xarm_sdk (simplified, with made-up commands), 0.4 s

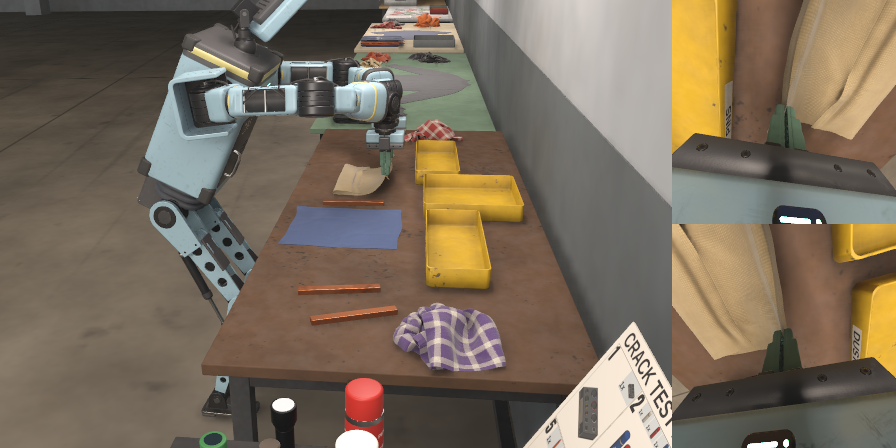R 548 -97 67, 2 0 -100, 100 -3 2, 2. L 550 93 65, 2 0 -100, -100 -2 -2, 2. Base. Camera 651 -2140 701, -12 92 -37, 99 12 -1
right.set_servo_cartesian([548.1, -97.1, 67.4, 179.0, -0.2, 88.3])
right.set_gripper_position(16)
left.set_servo_cartesian([550.0, 93.0, 64.7, -178.8, -0.2, -88.7])
left.set_gripper_position(16)
base.move(0.0, 0.0, 0.0)

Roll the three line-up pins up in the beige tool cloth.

right.set_servo_cartesian([514.3, -97.6, 109.5, 178.0, -0.4, 88.0])
right.set_gripper_position(4)
left.set_servo_cartesian([515.8, 93.4, 106.2, -178.0, -0.1, -88.7])
left.set_gripper_position(10)
base.move(0.1, -0.3, 0.0)
